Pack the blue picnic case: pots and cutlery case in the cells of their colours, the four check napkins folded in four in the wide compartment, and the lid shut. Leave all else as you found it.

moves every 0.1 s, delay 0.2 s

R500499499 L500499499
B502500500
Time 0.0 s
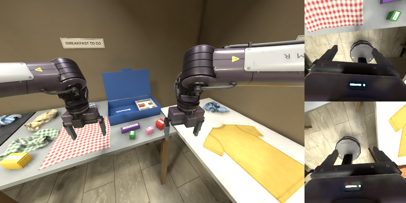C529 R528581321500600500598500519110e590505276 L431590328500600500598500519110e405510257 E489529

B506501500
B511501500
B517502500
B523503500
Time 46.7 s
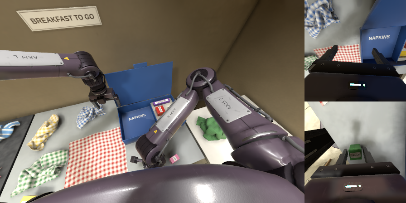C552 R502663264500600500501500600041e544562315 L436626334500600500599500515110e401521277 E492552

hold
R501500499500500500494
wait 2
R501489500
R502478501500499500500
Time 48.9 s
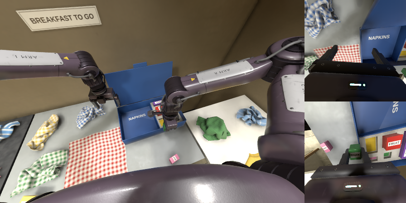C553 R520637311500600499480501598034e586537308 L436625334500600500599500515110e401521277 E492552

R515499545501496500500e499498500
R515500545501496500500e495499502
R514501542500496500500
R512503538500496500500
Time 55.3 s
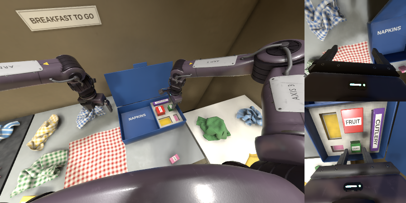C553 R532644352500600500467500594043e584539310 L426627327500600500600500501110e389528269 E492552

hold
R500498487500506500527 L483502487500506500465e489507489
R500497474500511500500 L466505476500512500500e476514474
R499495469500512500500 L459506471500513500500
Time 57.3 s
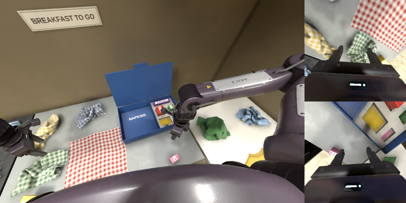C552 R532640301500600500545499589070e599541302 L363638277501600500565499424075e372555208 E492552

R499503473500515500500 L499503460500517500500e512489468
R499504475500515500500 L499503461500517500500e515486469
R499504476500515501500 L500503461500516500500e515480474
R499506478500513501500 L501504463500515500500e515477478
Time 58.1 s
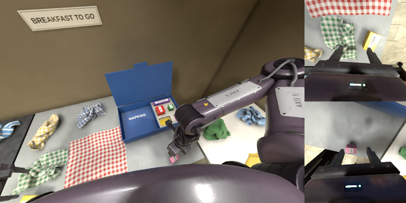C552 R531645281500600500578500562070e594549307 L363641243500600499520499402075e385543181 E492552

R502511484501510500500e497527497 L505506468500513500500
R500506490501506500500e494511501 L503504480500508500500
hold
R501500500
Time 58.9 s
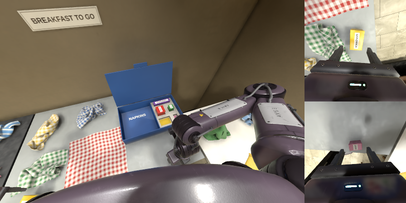C552 R531650273501600500587499549070e594569305 L365644229500600499499499400075e394538172 E492552

R501507499500499500500e500501500 L503510499
R501511499e501500501 L504514499501499501500
R501512500500499501500e502497500 L505515499
R501511500e503500499 L505515498500499500500
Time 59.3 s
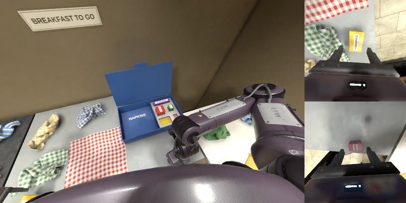C552 R531652273501600500587499549070e594569305 L365647229500600499499499400075e393539173 E492552

R501511499e503504498 L505514499500499500500
R501511499e503506498 L504513499
R502511499e503505498 L502513499
R502511499 L501512499
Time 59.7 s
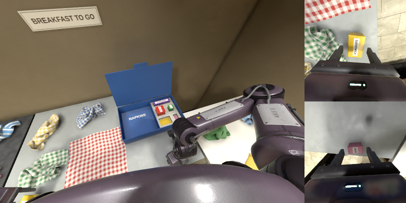C552 R531657273500600500587500550070e595570304 L367655228500600500501500400075e392541174 E492552

R501510499 L501511499
R501508499 L501508499
hold
hold
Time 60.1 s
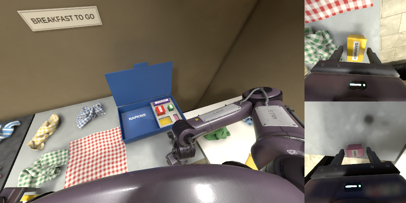C552 R531662273500600500587500550070e595572303 L367660228500600500501500400075e390542175 E492552

hold
R500500500 L501499499
hold
L502499500
hold
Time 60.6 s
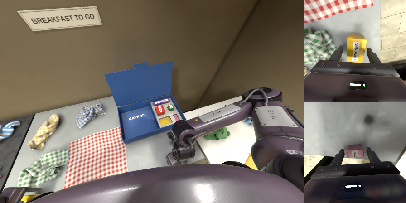C552 R531663274500600500587500550070e595572303 L367660228500600500501500400075e389543176 E492552

hold
hold
R501500499500500500475 L501500499500500500472
hold
hold
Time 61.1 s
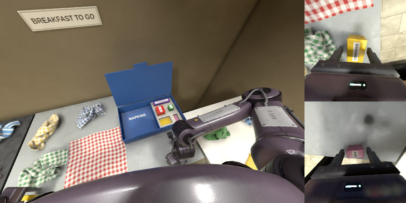C552 R531663274500600500587500550070e595572303 L368660229500600500501500400075e389543176 E492552

hold
hold
hold
hold
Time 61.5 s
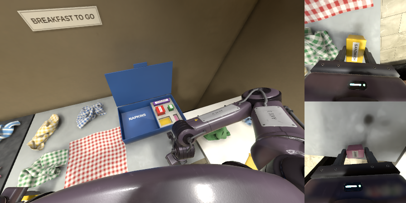C552 R531663273500600500587500550051e595572303 L368660228500600500501500400052e389543176 E492552

L501499499501500500493
R501499500500500500494 L501499499501500500504
hold
hold
R501500499
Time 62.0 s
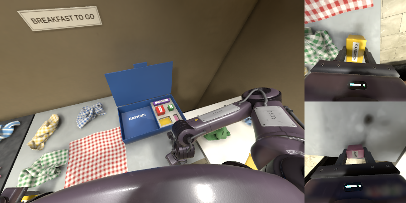C552 R531663274500600500587500550049e595572303 L368660228500600501501501400052e389542176 E492552

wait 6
R502500500
hold
R501500499500500501500
hold
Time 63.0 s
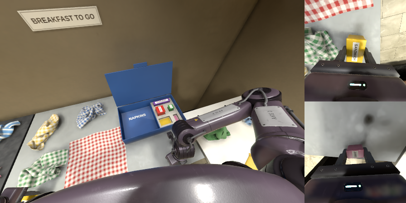C552 R531663274500600500587500550049e595572303 L368660228500600500501500400052e389542176 E492552

R501498499 L501497500
R501489501500498500500 L500486501
R501479503500496500500e496481508 L499474503
R502476504500496500500e494473510 L500471505499500500500
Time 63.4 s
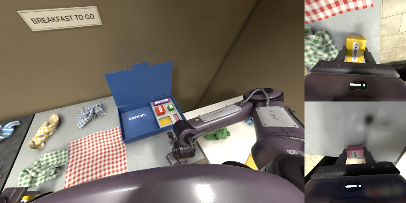C552 R531662274499600500587501550049e596572302 L368660229500600501501501400052e389542176 E492552

R502478506500496500500e496472508 L501473509
R503481511499491500500e501471503 L502478517500499500500
R504484517499485500500 L503483525500498500500
R505486520500483500500 L504487531500498500500
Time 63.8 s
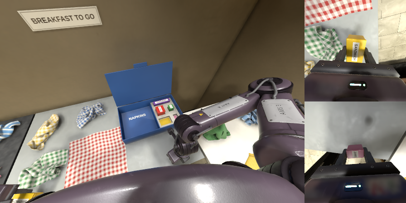C552 R531653276499600500583500555049e595562306 L367649231500600500501500400052e392540174 E492552

R506487522501484500500 L505489533
R506488523500484500500 L504489533500498500500
R506488523500483500500 L504489533
R506488522501484500500 L504489533500498500500
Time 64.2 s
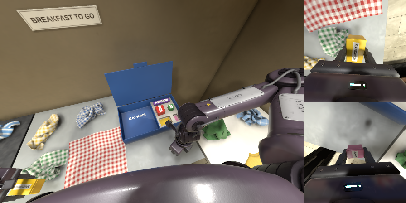C552 R533646285500600500568501574049e600553303 L368642244500600500504500400052e386541180 E492552

R506488522501484500500 L505489533e484499528
R506488523500483500500e505486495 L508490533500498500500
R506490522500484500500e504486496 L512492532
R505493523501485500500e501486498 L519493531501498501500
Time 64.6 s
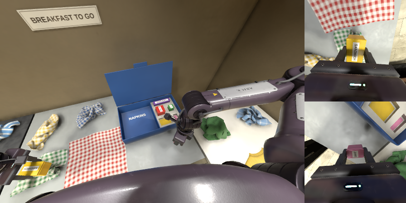C552 R535641295500600500547500588049e605549299 L369638260500600500507499400052e378543191 E492552

R505497524501485500500e498489500 L527494529501497501500
R505499525500485500500 L532496527500497500500
R506499525500486500500 L534498526500498500500
R505499522500488500500 L532499522500498500500
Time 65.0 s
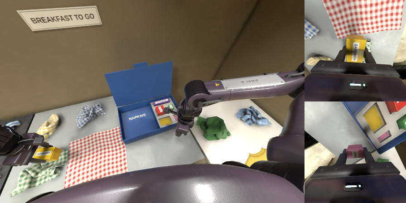C552 R537638306500600500524500597049e605543298 L377635274500600500510500401052e373547203 E492552

R504500518501490500500 L527498519
R503500515501491500500 L524498516500498499500
R502499512500493501500 L520498513
R502499510500494501500 L515498510e499503518
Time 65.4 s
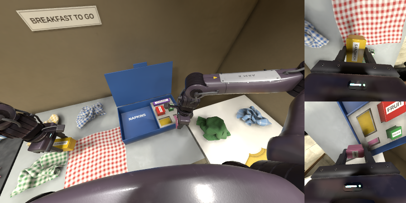C552 R538638316500600500505500600049e605542298 L390635284500600499513500401052e370552216 E492552

R502499508501495500500 L513498509501499500500
R502500508501495500500e497499501 L513499509e500496518
R503500508500495500500e496499502 L513499509500499500500e499496520
R503500510500494500500 L517497512e501497524
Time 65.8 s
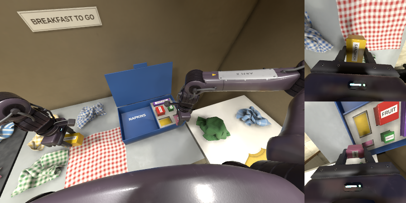C552 R539639321500600500495500600049e604542298 L398636290500600500515500401052e370554224 E492552

R504501516500490500500 L524498516500498501500e502498532
R504504520500488500500 L530499518500497500500e505496536
R503509517500490500500e495499505 L528498516e506493533
R503514513500492500500e494508506 L523498510500499500500e506491526
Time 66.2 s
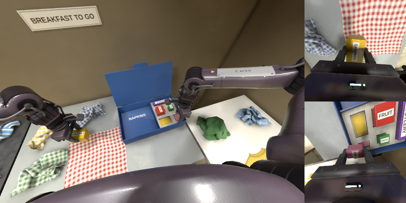C552 R540638327500600500484500599049e603541300 L405635296500600500517500402052e370552234 E492552

R502515510501492500500e495513506 L520498505e506492520
R502515507501494500500 L518498503e506492518
R502515503 L515499503e506493517
R501512501 L511499503500499500500e505495514
